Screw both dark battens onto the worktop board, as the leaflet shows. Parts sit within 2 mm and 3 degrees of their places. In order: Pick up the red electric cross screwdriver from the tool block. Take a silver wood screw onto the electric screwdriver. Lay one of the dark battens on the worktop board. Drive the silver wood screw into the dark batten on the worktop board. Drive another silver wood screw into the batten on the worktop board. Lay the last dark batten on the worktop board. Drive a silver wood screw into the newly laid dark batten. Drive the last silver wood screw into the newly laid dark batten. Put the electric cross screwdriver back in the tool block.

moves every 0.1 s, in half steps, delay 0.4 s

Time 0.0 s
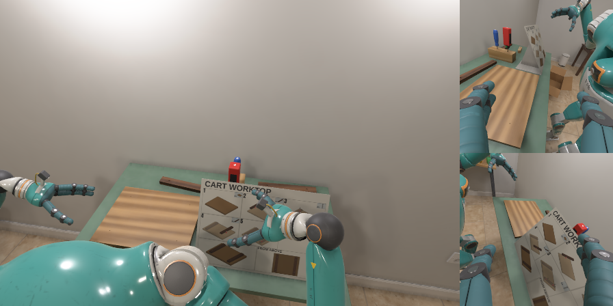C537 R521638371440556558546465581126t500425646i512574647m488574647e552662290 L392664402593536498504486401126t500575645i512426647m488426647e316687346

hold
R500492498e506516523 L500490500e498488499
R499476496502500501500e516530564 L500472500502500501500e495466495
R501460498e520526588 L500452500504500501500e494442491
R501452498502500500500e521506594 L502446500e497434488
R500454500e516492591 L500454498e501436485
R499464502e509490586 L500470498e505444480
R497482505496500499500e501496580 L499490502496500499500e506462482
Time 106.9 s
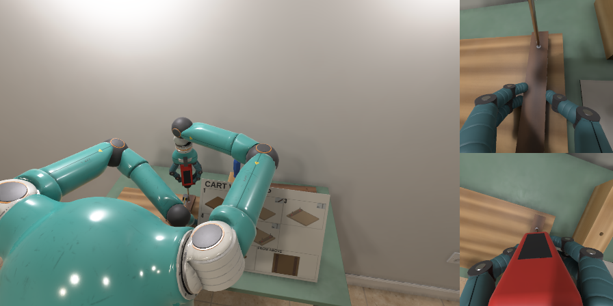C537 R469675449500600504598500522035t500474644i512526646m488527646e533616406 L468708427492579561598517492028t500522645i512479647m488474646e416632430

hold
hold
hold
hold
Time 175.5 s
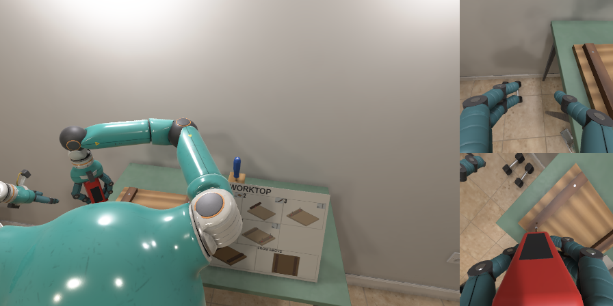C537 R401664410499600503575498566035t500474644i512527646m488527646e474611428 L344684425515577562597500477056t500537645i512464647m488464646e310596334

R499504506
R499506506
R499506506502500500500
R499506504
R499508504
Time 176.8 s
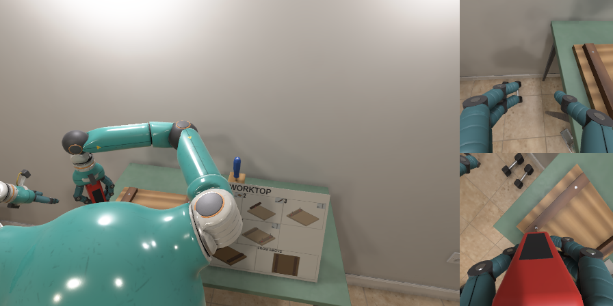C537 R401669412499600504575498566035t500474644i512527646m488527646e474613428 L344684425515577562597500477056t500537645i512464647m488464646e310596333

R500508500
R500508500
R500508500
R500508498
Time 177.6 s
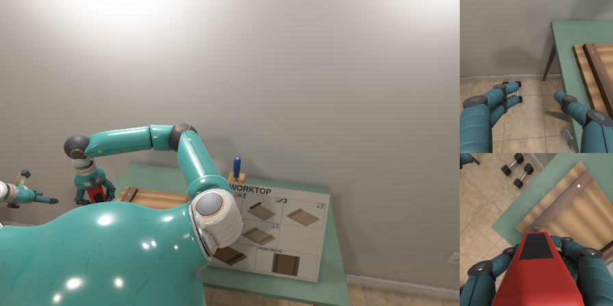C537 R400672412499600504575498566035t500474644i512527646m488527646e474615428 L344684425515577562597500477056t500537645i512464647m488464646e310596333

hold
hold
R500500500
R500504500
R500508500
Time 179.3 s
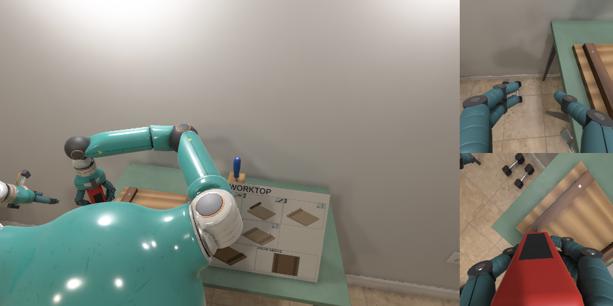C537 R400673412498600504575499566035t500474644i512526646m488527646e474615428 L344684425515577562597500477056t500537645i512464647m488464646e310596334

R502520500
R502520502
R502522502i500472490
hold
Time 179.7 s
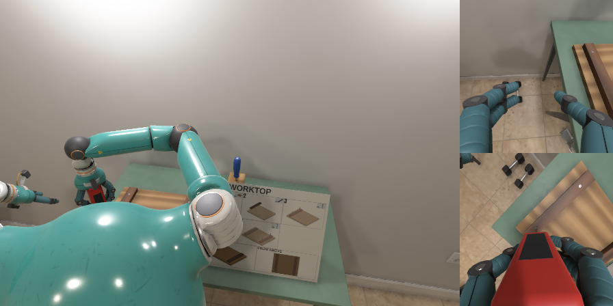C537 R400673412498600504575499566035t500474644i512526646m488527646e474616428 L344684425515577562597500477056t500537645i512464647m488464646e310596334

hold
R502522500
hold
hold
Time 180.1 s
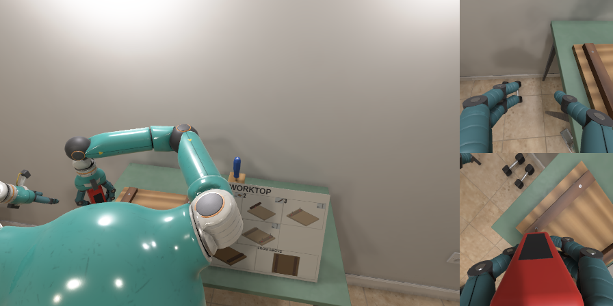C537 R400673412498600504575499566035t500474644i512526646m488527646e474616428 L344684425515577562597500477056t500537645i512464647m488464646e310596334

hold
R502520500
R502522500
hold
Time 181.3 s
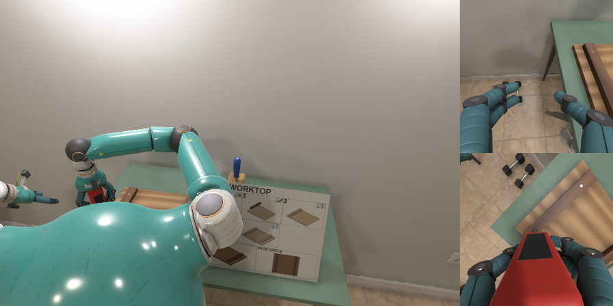C537 R400674412498600504574499567035t500474644i512526646m488527646e474616428 L344684425515577562597500477056t500537645i512464647m488464646e310596334

hold
R502522502
hold
hold
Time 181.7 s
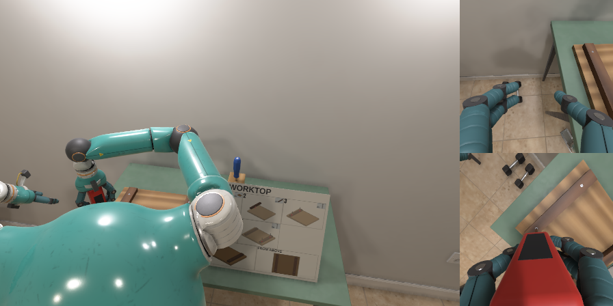C537 R400675412498600504574499567035t500474644i512526646m488527646e474617428 L344684425515577562597500477056t500537645i512464647m488464646e310596334

hold
R502522502
hold
R502522500
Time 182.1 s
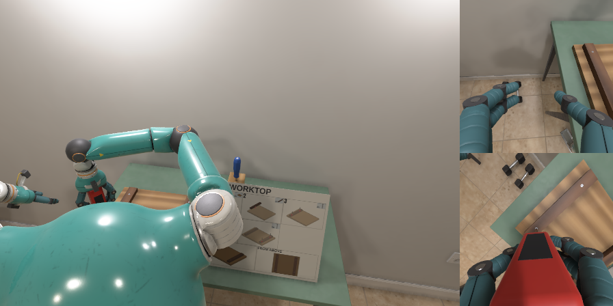C537 R400675412498600504574499567035t500474644i512526646m488527646e474617428 L344684425515577562597500477056t500537645i512464647m488464646e310596334

hold
hold
R502522502
hold
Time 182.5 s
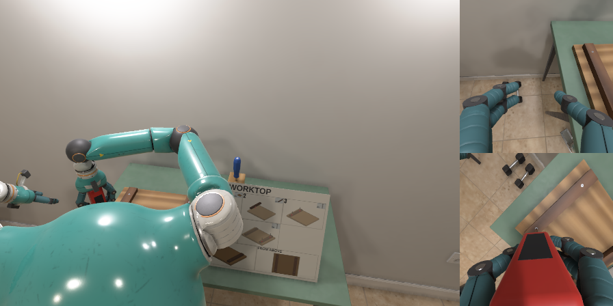C537 R400675412498600504574499567035t500474644i512526646m488527646e474617428 L344684425515577562597500477056t500537645i512464647m488464646e310596334

hold
R502502502
R505482503
R530466513500510500500
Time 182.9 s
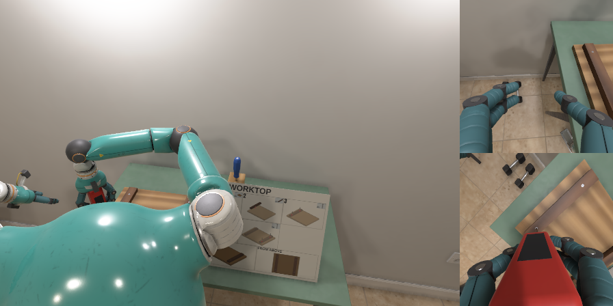C537 R400675412498600504574499567035t500474644i512526646m488527646e474617428 L344684425515577562597500477056t500537645i512464647m488464646e310596333

R559456521500516500500
R582468526500520500500
R594482531498522500500
R597488534498522500500
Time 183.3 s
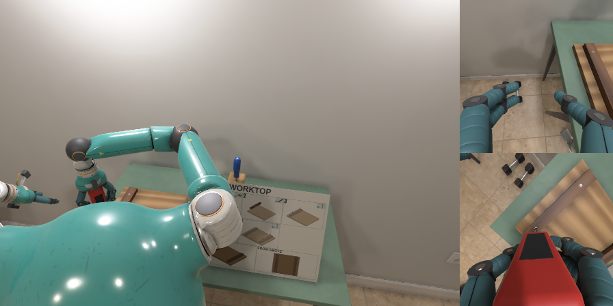C537 R401673413499600504575499566035t500474644i512526646m488527646e474616429 L344684425515577562597500477056t500537645i512464647m488464646e310596333

R597488534500522500500
R599488532500522498500
R597490532498522498500
R597490534498522500500
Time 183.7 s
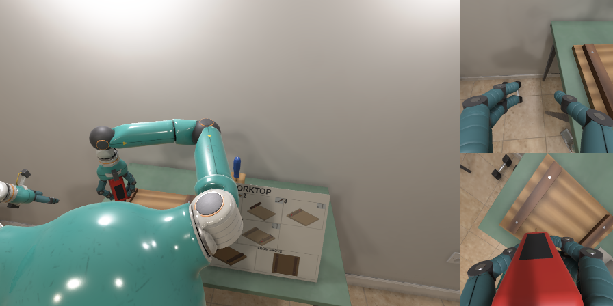C537 R420667419499600504584499554035t500474644i512527646m488527646e491613433 L344684425515577562597500477056t500537645i512464647m488464646e310596333

R597488534500522500500
R599488534500522498500
R597488534498522498500
R597488534498522500500
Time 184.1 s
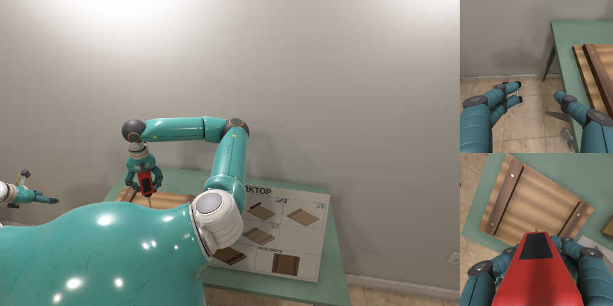C537 R441665426499600504592499539035t500474644i512527646m488527646e513611433 L344684425515577562597500477056t500537645i512464647m488464646e310596333

R597488534500522500500
R599488532500522498500
R599488532500522498500e571478446
R597488534500522500500e565478445
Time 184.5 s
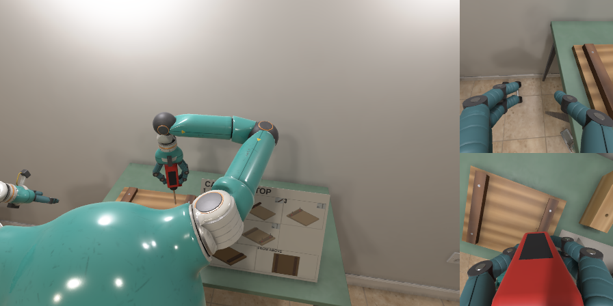C537 R463662434500600503597499523035t500474644i512527646m488527646e534610427 L344684425515577562597500477056t500537645i512464647m488464646e310596333

R597488534500522500500e557482445
R597490534498522498500e550486448
R597486534500522498500e542480448
R592496530500520498500
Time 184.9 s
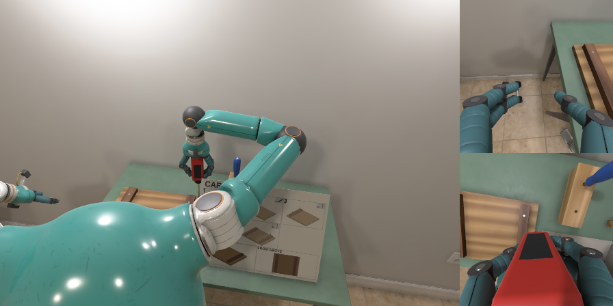C537 R484659441501600504600499507035t500474644i512527646m488527646e552606416 L344684425515577562597500477056t500537645i512464647m488464646e310596333

R580500528500518500500
R551516518500512500500
R523526507
R506520501500502498500
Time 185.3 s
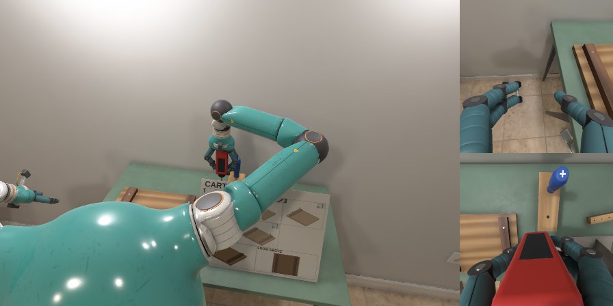C537 R508657449502600503599499488035t500474644i512527646m488527646e566602401 L344684425515577562597500477056t500537645i512464647m488464646e310596333

hold
hold
hold
hold
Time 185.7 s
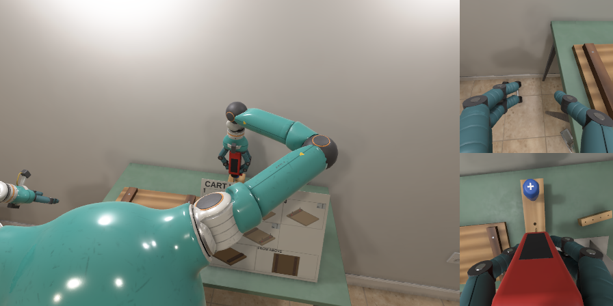C537 R515661451502600503598499483035t500474644i512527646m488527646e568602398 L344684425515577562597500477056t500537645i512464647m488464646e310596334

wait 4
R496506507
R495516513
R495524511
R498526508502500500500
R499530504
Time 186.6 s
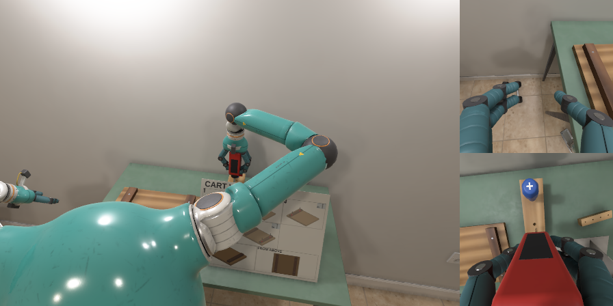C537 R515662452502600503598498482035t500474644i512527646m488527646e568603399 L344684425515577562597500477056t500537645i512464647m488464646e310596334

R500538500
R500546500
R500548500
R500540500
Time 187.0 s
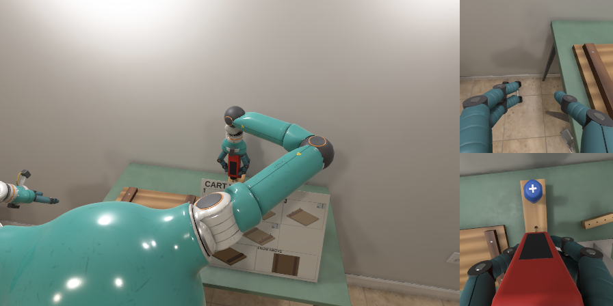C537 R514667454502600503598499482035t500474644i512527646m488527646e567605401 L344684425515577562597500477056t500537645i512464647m488464646e310596334

R500528500
R500518500
R498514500
hold
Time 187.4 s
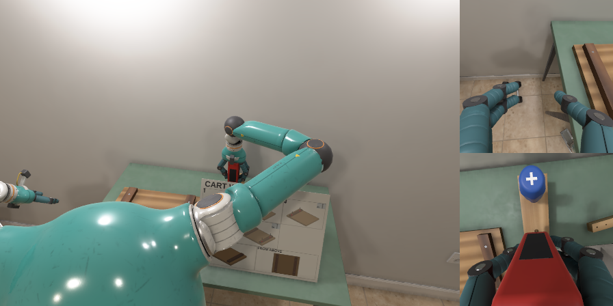C537 R514676454502600503598499482035t500474644i512527646m488527646e567608401 L344684425515577562597500477056t500537645i512464647m488464646e310596334

R500500500
hold
hold
R500500500t500518494i500485496m500485496
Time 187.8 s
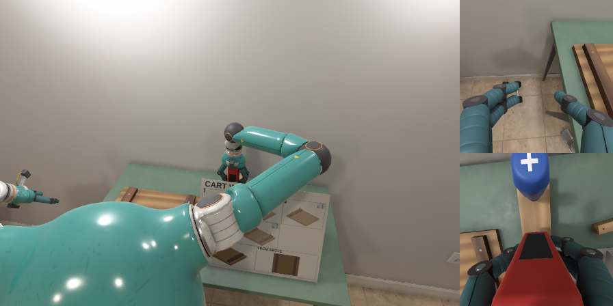C537 R514682454502600503598499482035t500474644i512527646m488527646e567610402 L344684425515577562597500477056t500537645i512464647m488464646e310596334

Rt500501500i500499500m500499500
Rt500499500i500501500m500501500
Rt500498500i500502500m500502500
Rt500497500i500503500m500503500
Rt500492500i500508500m500508500
Rt500487500i500512500m500514500
Ri500510500m500514500
hold
Ri500502500m500502500
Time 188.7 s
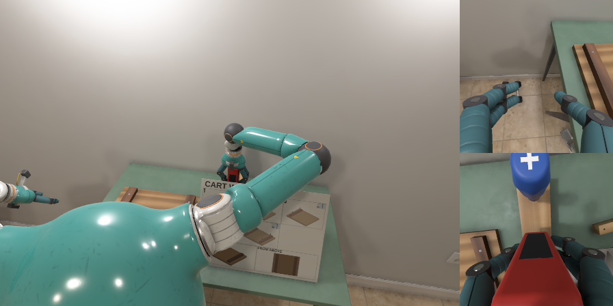C537 R514682454502600504598499482042t500471645i512530646m488530646e567610402 L344684425515577562597500477056t500537645i512464647m488464646e310596334

Rt500499501m500498500
hold
hold
hold
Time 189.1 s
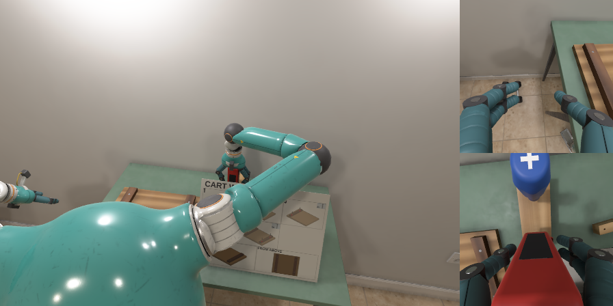C537 R514682454502600504598499482066t500459645i512540647m488544647e567610402 L344684425515577562597500477056t500537645i512464647m488464646e310596334

R500488500
R500470500
R500446500m500499500
R498426500
R500410500
R500402500
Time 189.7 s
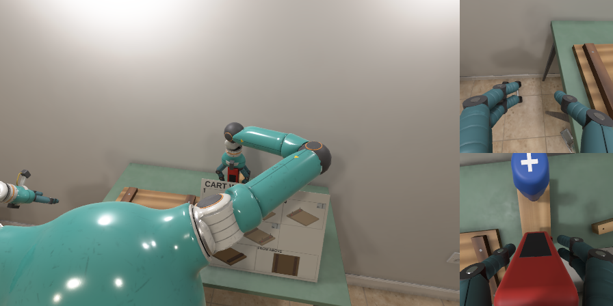C537 R514679454502600504598499482066t500458646i512541647m488542647e567609402 L344684425515577562597500477056t500537645i512464647m488464646e310596334

R503406488
R508416465
R512428445
R514442436
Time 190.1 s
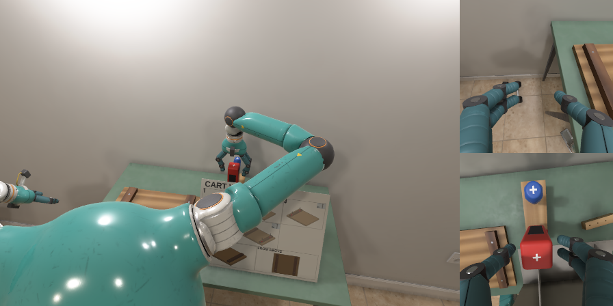C537 R514660454502600504598499482066t500458646i512541647m488541647e567603400 L344684425515577562597500477056t500537645i512464647m488464646e310596334

R513458439
R510472455
R506484475
R502494490
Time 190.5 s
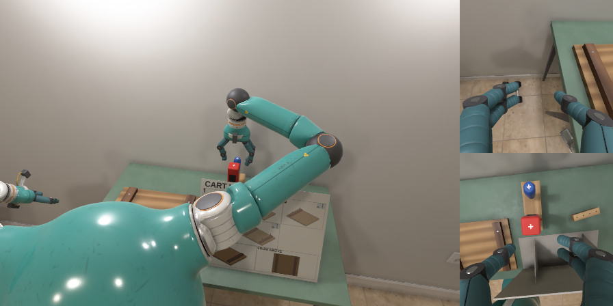C537 R516646445502600504598499482066t500458646i512541647m488541647e569598395 L344684425515577562597500477056t500537645i512464647m488464646e310596334

hold
hold
hold
hold
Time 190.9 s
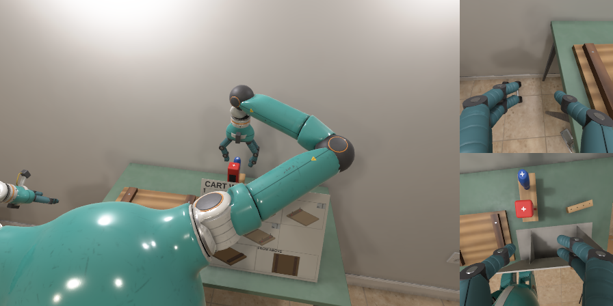C537 R518640437502600504598499482066t500458646i512541647m488541647e573594387 L344684425515577562597500477056t500537645i512464647m488464646e310596334

hold
hold
hold
hold
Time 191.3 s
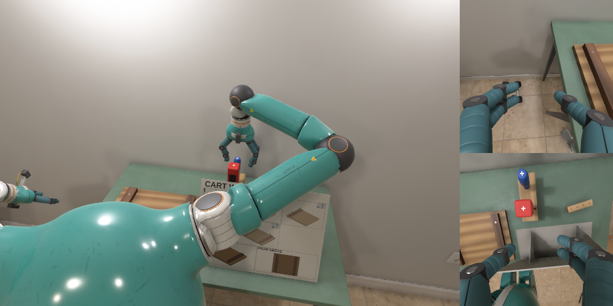C537 R518640437502600504598499482066t500458646i512541647m488541647e573594387 L344684425515577562597500477056t500537645i512464647m488464646e310596334

hold
hold
hold
hold
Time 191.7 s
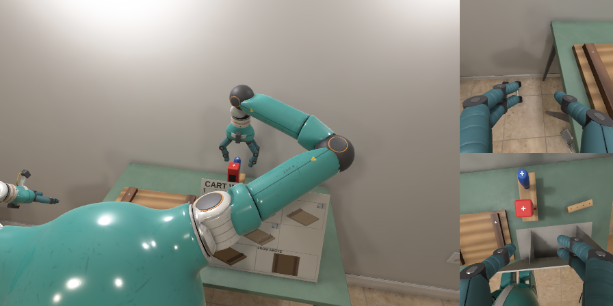C537 R518640437502600504598499482066t500458646i512541647m488541647e573594387 L344684425515577562597500477056t500537645i512464647m488464646e310596334

done
